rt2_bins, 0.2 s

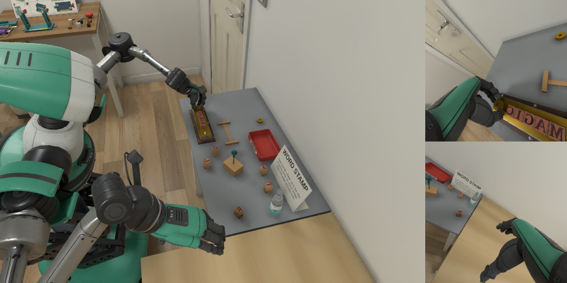R 491 -359 226, 0 0 -100, 100 0 0, 96, tips 15 -12 123, 21 106 124, 4 106 125, -13 107 122, -28 104 102. L 539 302 43, 0 -1 -100, -58 -81 0, 20, tips 15 -29 124, 23 -64 124, 6 -65 124, -10 -40 65, -22 -39 59. Camera 520 -605 765, 6 69 -72, 99 -10 -1

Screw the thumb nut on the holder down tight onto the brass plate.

0 128 128 128 128 128 128 0 128 128 128 128 128 128 128 128 128 128 128 128 128 128 128 128 128 128 128 128 61 246 128 122 126 128 130 128 128 131 127 128 128 127 128 128 127
